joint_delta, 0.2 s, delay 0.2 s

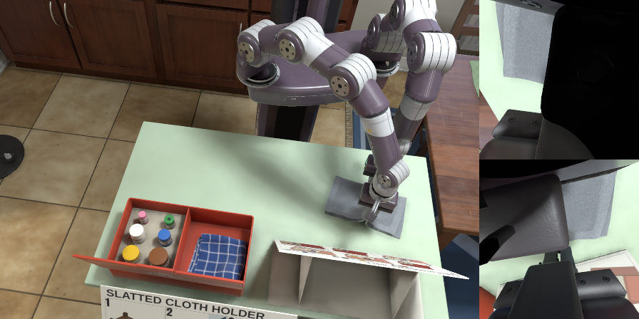R joints -35 56 24 63 1 37 -118, 459 89 54, -1 0 -100, 46 89 0, 10. L joints -9 35 38 104 -4 3 -14, 357 141 41, -1 0 -100, -46 -89 0, 9. Torso joints 769. Base. Camera 984 -412 1155, -57 11 -81, 15 99 3

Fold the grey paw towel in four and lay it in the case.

R501489502507499498500495 L500495498502510504492496 T501 B500500500
